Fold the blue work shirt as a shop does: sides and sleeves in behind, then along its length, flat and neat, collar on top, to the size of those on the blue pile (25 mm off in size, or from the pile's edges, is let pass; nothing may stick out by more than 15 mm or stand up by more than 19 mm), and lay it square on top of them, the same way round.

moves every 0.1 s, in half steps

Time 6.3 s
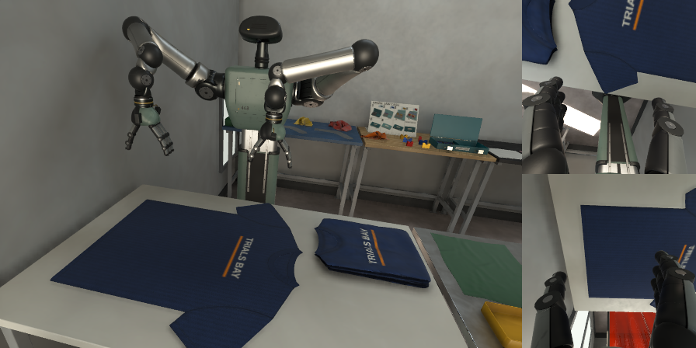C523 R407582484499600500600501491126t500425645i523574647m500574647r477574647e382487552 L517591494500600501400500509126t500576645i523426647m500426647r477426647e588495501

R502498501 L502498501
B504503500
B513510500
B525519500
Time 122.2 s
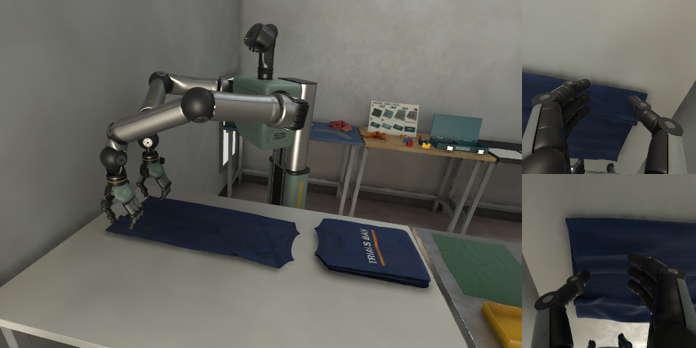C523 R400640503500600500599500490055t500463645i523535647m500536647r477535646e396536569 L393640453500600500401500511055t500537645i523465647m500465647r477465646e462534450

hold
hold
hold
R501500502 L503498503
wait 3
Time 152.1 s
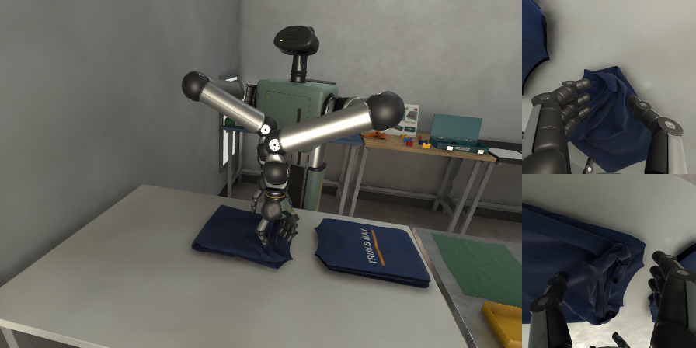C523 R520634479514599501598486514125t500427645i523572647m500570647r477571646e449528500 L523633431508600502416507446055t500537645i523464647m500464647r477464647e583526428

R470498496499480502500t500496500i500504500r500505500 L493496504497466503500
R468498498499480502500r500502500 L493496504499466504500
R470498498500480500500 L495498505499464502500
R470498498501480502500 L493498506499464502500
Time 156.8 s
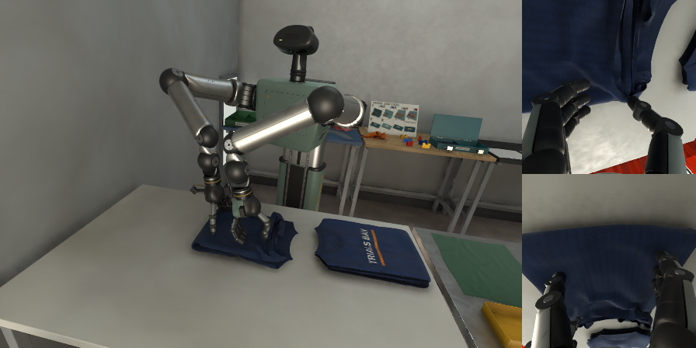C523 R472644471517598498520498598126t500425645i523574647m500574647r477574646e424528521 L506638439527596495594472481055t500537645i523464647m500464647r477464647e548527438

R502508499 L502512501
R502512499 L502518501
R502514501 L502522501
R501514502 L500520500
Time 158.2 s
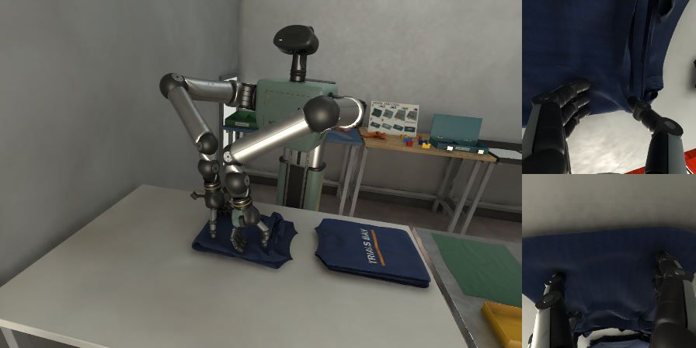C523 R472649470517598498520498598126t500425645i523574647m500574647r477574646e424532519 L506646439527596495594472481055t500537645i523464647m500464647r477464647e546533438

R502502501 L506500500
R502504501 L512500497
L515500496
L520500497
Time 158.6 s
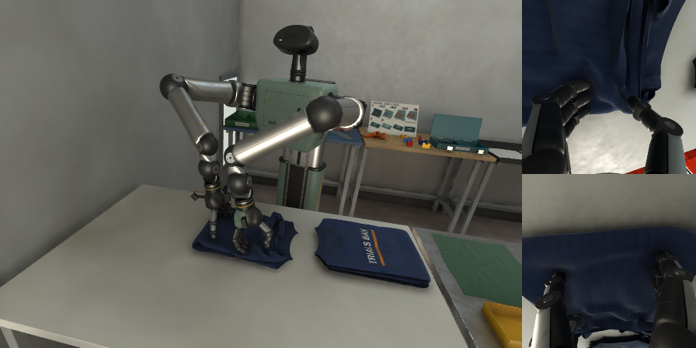C523 R472650471517598498520498598126t500424645i523574647m500574647r477574646e424533519 L508647438527596495594472481055t500537645i523464647m500464647r477464647e548533437

R500500500 L524500496
L526500495
Ri500499500 L528500495
L528500495e517494493
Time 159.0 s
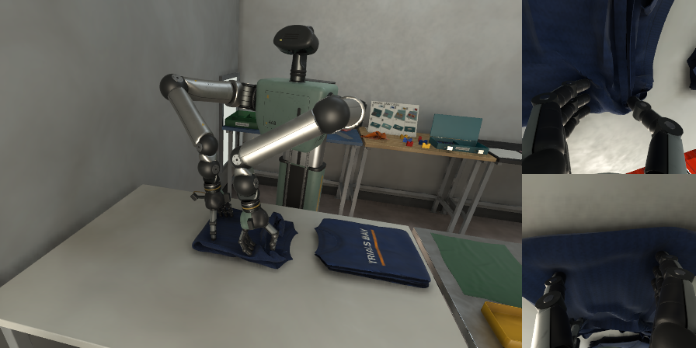C523 R472650470517598498520498598126t500424645i523574647m500574647r477574646e424533519 L514647437527596495594472481055t500537645i523464647m500464647r477464647e552532435

L525500493e515496494
L524500496e515498494
Rt500500499 L526500495e517498493
L527500493r500501500
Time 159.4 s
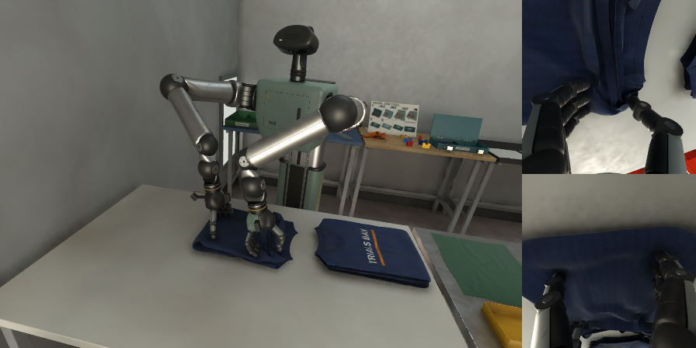C523 R472650470517598498520498598126t500425645i523574647m500574647r477574646e424533519 L519647435527596495594472481055t500537645i523464647m500464647r477464647e556531434

R502498501 L527500493
L526500495
L526500495
L525500493
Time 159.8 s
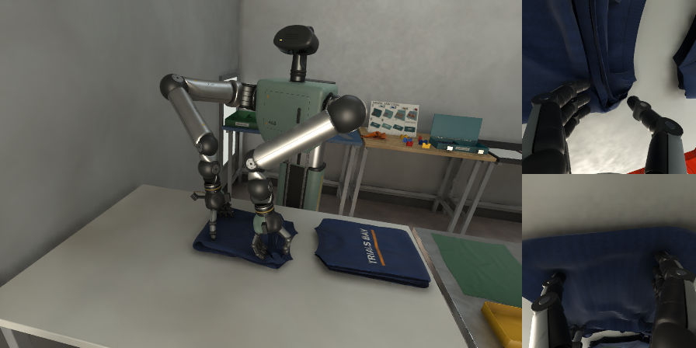C523 R472650470517598498520498598126t500424644i523574647m500574647r477574646e424533519 L524647434527596495594472481055t500537645i523464647m500464647r477464647e561531432

Rt500500501 L524500496i500501500m500501500
L522500496
L517500495
L512500497
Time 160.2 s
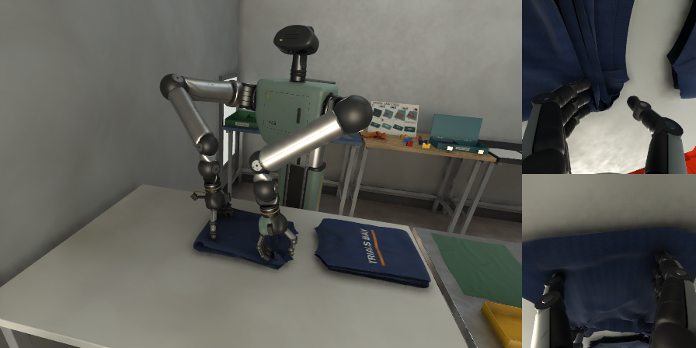C523 R472650470517598498520498598126t500424645i523574647m500574647r477574646e424533519 L528648432527596495594473481055t500537645i523464647m500464647r477464647e565530431

L508500500
hold
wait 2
L504498501m500501500
L506500500
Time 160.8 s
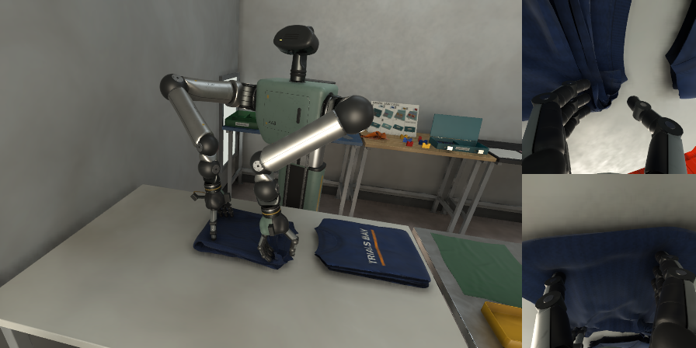C523 R472650470517598498520498598126t500424645i523574647m500574647r477574646e424533519 L529648432527596495594472481055t500537645i523464647m500464647r477464647e566530430

Rt500501500 L510500499
L514500498
L517500495m500501500
L520500497
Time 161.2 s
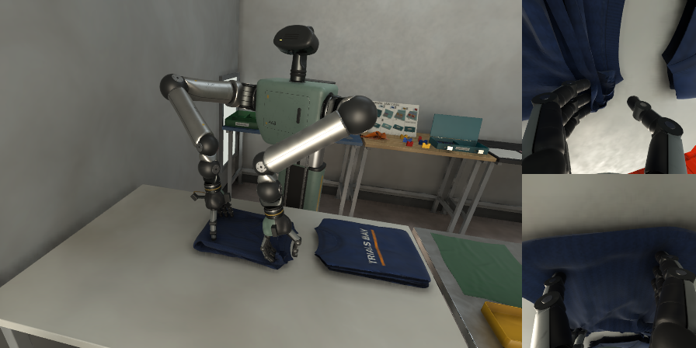C523 R472650470517598498520498598126t500425645i523574647m500574647r477574646e424533519 L531648431527596495594472481055t500537645i523464647m500464647r477464647e568530430

L522500496
L520500497e508494500
L522500496
L522500496
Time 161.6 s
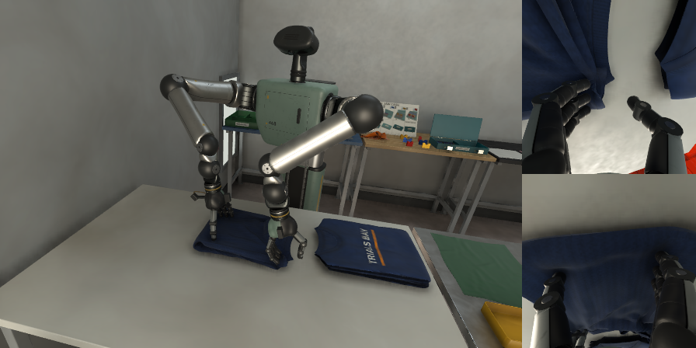C523 R472650470517599498520498598126t500425645i523574647m500574647r477574646e424533519 L536648430527596495594472481055t500537645i523464647m500465647r477464647e572529429

L522500496m500499500
L521500494
L519500495
L520500497
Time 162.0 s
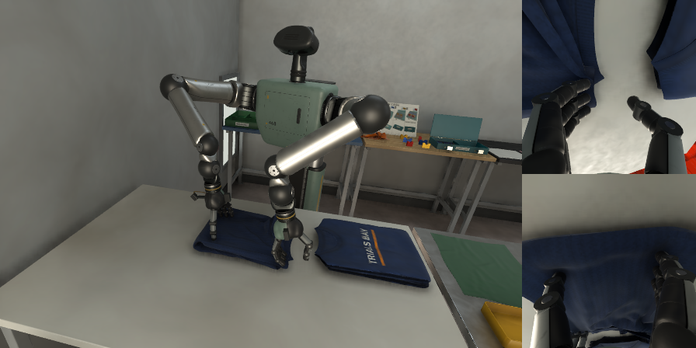C523 R472650470517599498520498598126t500425645i523574647m500574647r477574646e424533519 L540649429527596495594472481055t500537645i523464647m500464647r477464647e576529429

L520498497m500501500
L522496498e524506496
L521492501e524506496
L520488505
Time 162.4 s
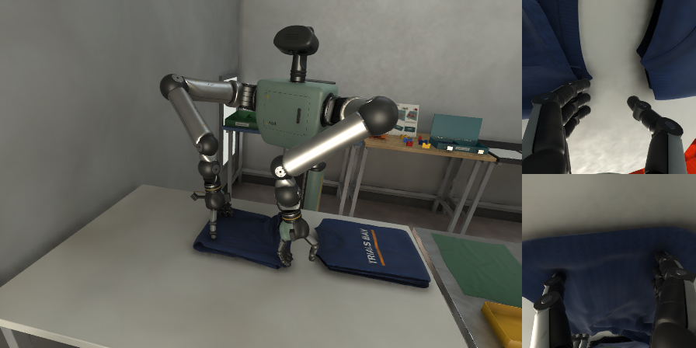C523 R472650470517599498520498598126t500425645i523574647m500574647r477574646e424533519 L545648428527596495594472481055t500537645i523465647m500465647r477465647e581530428

Rt500500501 L512482507
L507478511
L504474514
L500472516
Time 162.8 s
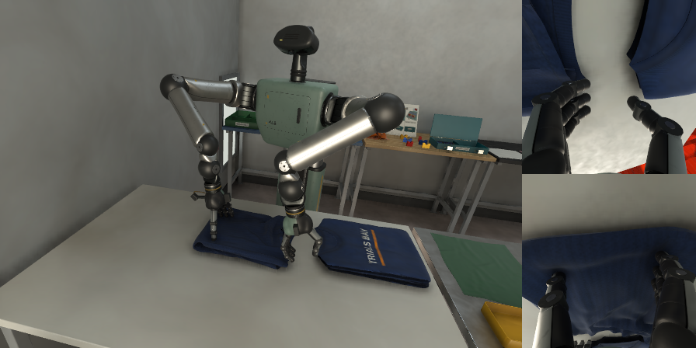C523 R472650470517599498520498598126t500424646i523574647m500574647r477574646e424533519 L547644430527596495594472481055t500537645i523465647m500465647r477465647e584527428

L498472515
Rt500500499 L499476513
L500482508
L500488508
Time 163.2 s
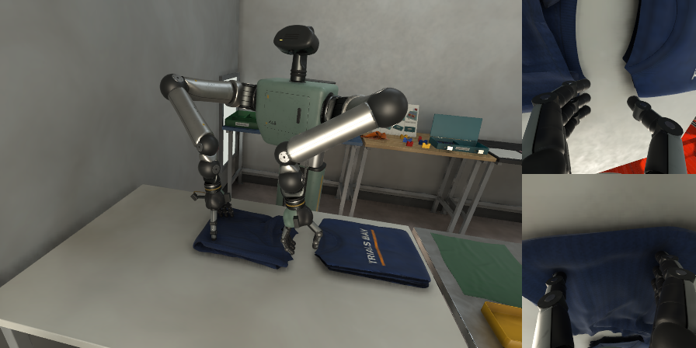C523 R472650470517599498520498598126t500425645i523574647m500574647r477574646e424533519 L546639432527596495594472481055t500537645i523465647m500465647r477465647e585524429

L500494506
hold
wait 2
L499498504
L497496511
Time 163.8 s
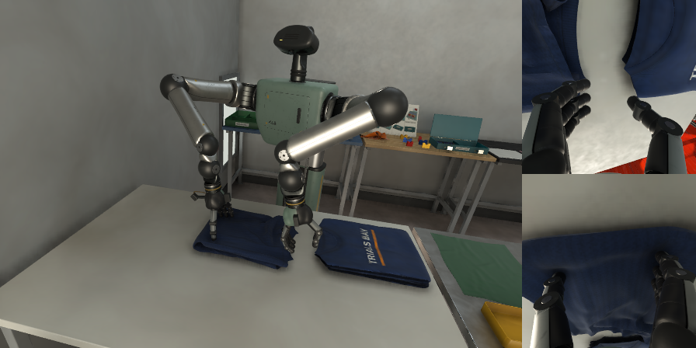C523 R472650470517599498520498598126t500424645i523574647m500574647r477574646e424533519 L546638432527596495594472481055t500537645i523465647m500465647r477465647e585524429

L491494521
L487494528
L485494537
L481492543e468494505
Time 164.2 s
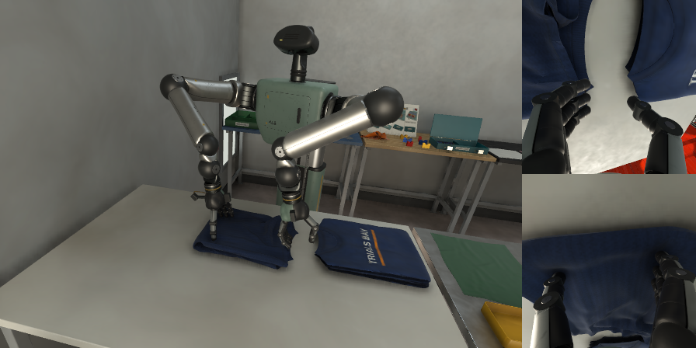C523 R472650470517599498520498598126t500424645i523574647m500574647r477574646e424533519 L544637438527596495594472481055t500537645i523465647m500465647r477465647e582524429

L477492546
L475492546
L475494546500500500500
L473496547
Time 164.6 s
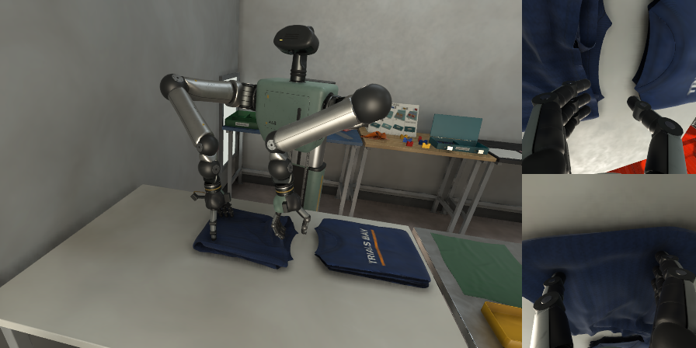C523 R472650470517599498520498598126t500424645i523574647m500574647r477574646e424533519 L538636448527596495594472481055t500537645i523465647m500465647r477465647e574523430

L475498544
L472498543
L470498543e456500512
L468500544e449490518
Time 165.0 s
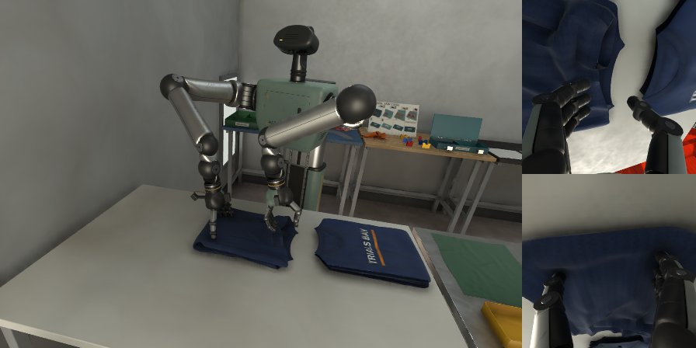C523 R472650470517599498520498598126t500424645i523574647m500574647r477574646e424533519 L532636457527596495594472481055t500537645i523465647m500465647r477465647e565523432

L467500544e441482527
Rt500501500 L465500545e446490523
Rt500501501 L465502541e453504519
L465504541
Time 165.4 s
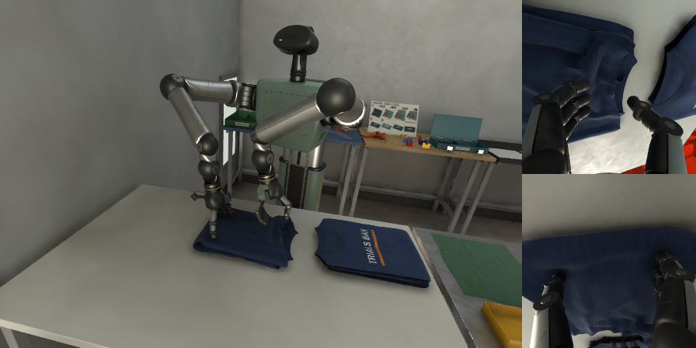C523 R472650470517598498520498598126t500424645i523574647m500574647r477574646e424533519 L524636467527596495594472481055t500537645i523465647m500465647r477465647e553521437

L467504540
L467506540
L471508537
L474510534
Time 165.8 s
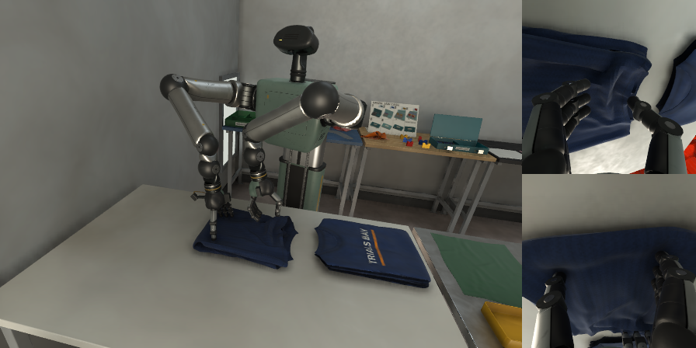C523 R472650470517599498520498598126t500425645i523574647m500574647r477574646e424533519 L517638475527596495594472481055t500537645i523465647m500465647r477465647e544524442

L479520531
Ri500500501 L485532527
L496534518
L506528507
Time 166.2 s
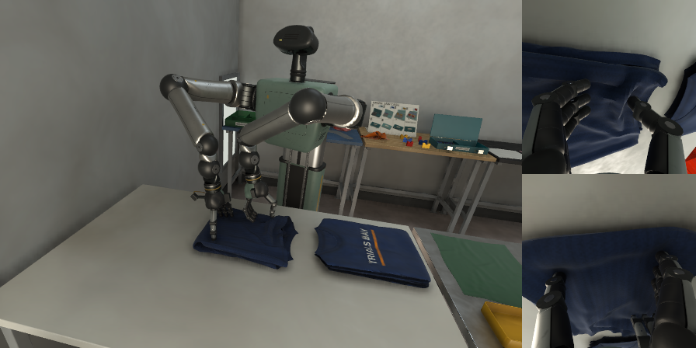C523 R472650470517598498520498598126t500425645i523574647m500574647r477574646e424533519 L514644480527596495594472481055t500537645i523465647m500465647r477465647e538530444

L511518501
Ri500500499 L510510499
Rt500500499
hold
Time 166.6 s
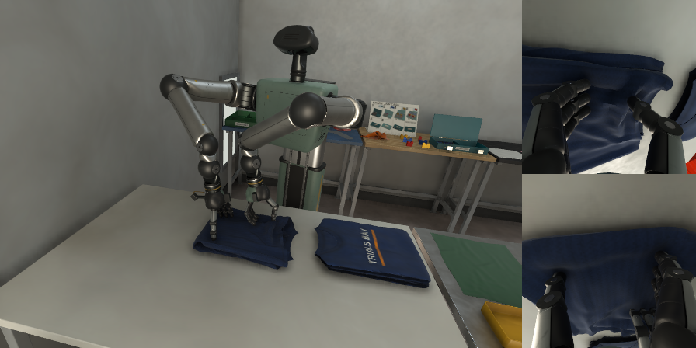C523 R472650470517598498520498598126t500425645i523574647m500574647r477574646e424533519 L515647480527596495594473481055t500537645i523465647m500465647r477465647e538532444

hold
hold
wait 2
L504500501
L508500500
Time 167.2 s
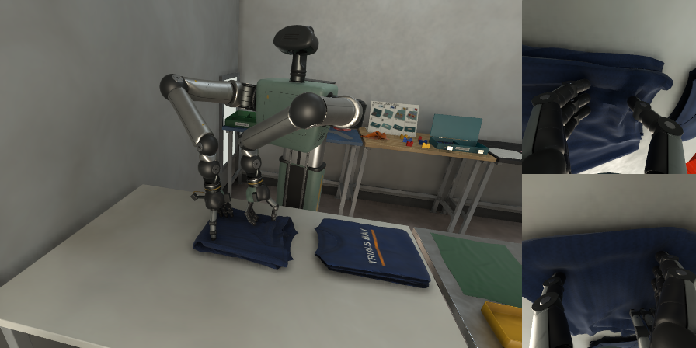C523 R472650470517598498520498598126t500424644i523574646m500574647r477574646e424533519 L515647480527596495594473481055t500537645i523465647m500465647r477465647e538532444

L512500499
Rt500500501 L514500498e504494499
L518500499
Rt500500501 L521500501
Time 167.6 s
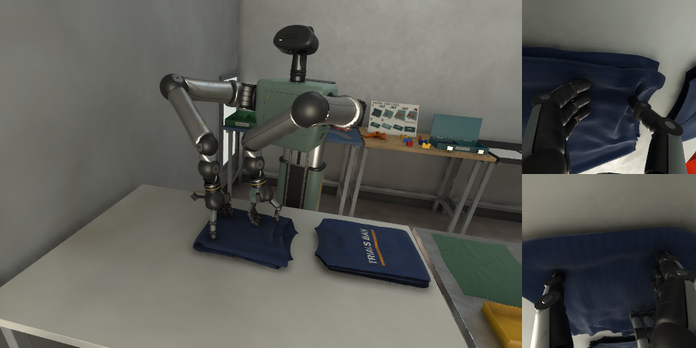C523 R472650470517598498520498598126t500424645i523574646m500574647r477574646e424533519 L519647480527596495594473481055t500537645i523465647m500465647r477465647e539531443

L522500498
L526500497
L527500499
L525500499
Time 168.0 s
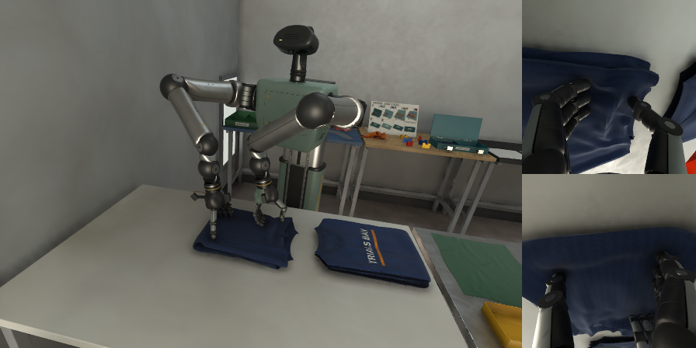C523 R472650470517598498520498598126t500424645i523574646m500574647r477574646e424533519 L524647479527596495594473481055t500537645i523465647m500465647r477465647e543531441

L525500499
L525500499
L524500498
Rt500500499 L527500499
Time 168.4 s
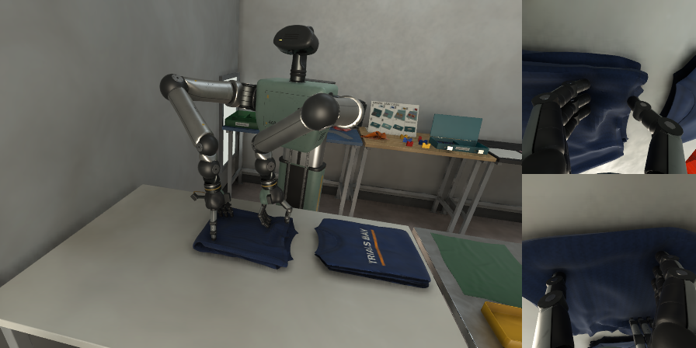C523 R472650470517598498520498598126t500424645i523574646m500574647r477574646e424533519 L529647479527596495594473481055t500537645i523464647m500465647r477465647e546531439

L527500499
Rt500500499i500499501 L527502499
L525502499
L525500499
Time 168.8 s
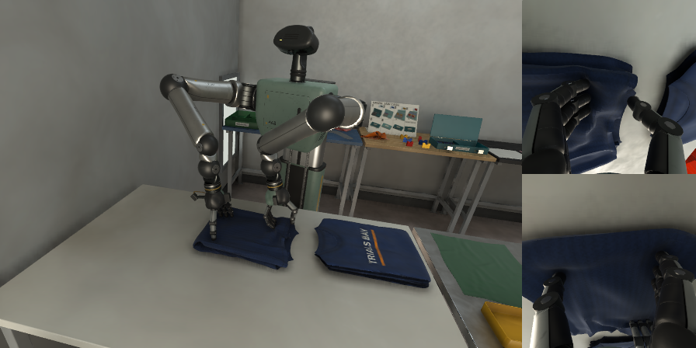C523 R472650470517598498520498598126t500425645i523574647m500574647r477574646e424533519 L533648478527596495594473481055t500537645i523464647m500465647r477465647e549532437

L527500501
L527502501i500502499
L527502499
L527500499i500503499e512498497
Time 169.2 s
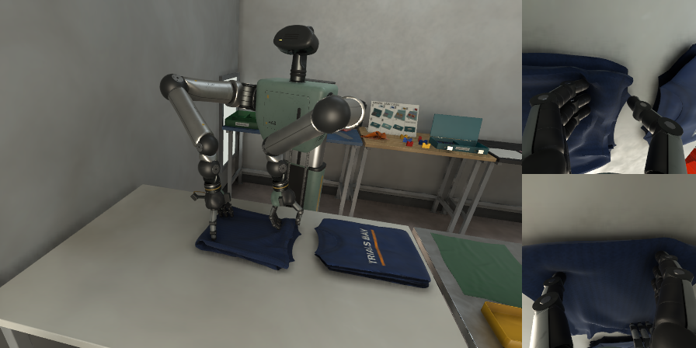C523 R472650470517598498520498598126t500425645i523574647m500574647r477574646e424533519 L539648478527596495594473481055t500537645i523463646m500465647r477465647e553532435

Ri500499500 L527500499e512498497
L527500499i500504500e512496497
L527500499e514502496
Rt500499500 L525502501i500504500
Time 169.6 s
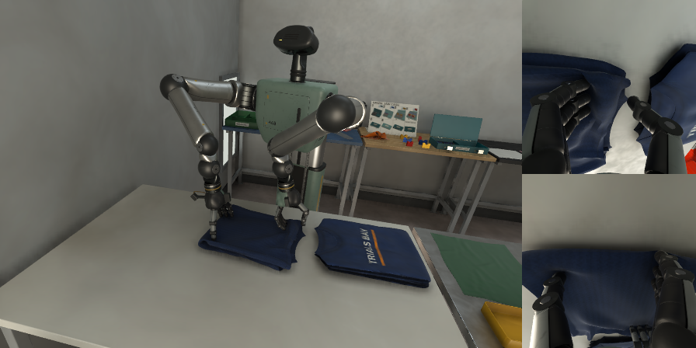C523 R472650470517598498520498598126t500425645i523573647m500574647r477574646e424533519 L545648477527596495594473481055t500537645i523464646m500465647r477465647e555531434

L525502501
Ri500501499 L525500499
L525500499
Ri500501500 L523502500i500504500
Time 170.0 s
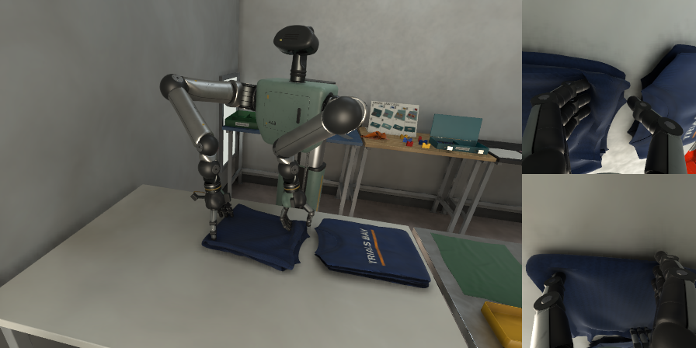C523 R472650470517598498520498598126t500424645i523574646m500574647r477574646e424533519 L550648477527596495594473481055t500537645i523464646m500465647r477465647e559532432

L521502501
L520500499
L520496499m500499500
L518494497
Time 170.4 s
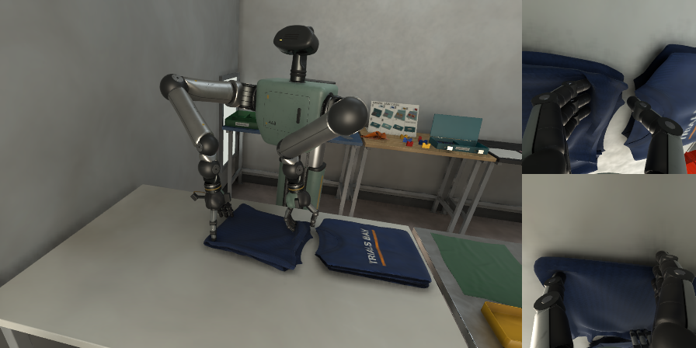C523 R472650470517598498520499598126t500424645i523574647m500574647r477574646e424533519 L554648476527596495594473481054t500537645i523465646m500464647r477465647e562532431

Rt500500501 L515490496
L511484495i500503500
L505480495m500501500
L498478494
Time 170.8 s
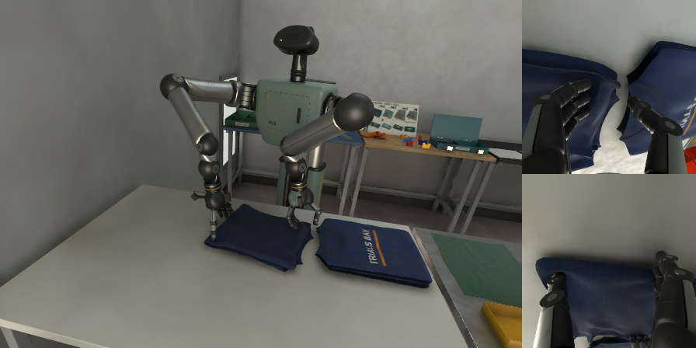C523 R472650470517599498520499598126t500424645i523574647m500574647r477574646e424533519 L555645475527596495594473481055t500537645i523466647m500464647r477465647e566529431

L496476493i500501500
Rt500501500 L493474489i500498500
Rt500501499 L491474490
L492478494e502476508
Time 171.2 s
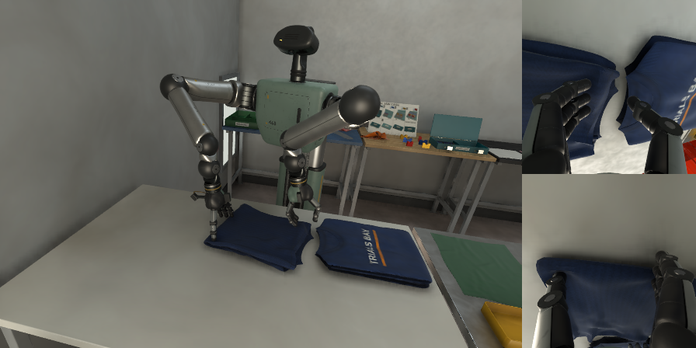C523 R472650470517599498520499598126t500425645i523574647m500574647r477574646e424533519 L553639472527596495594473481055t500537645i523466646m500465647r477465647e568524431

L493484496
L495490497i500499500
hold
hold
hold
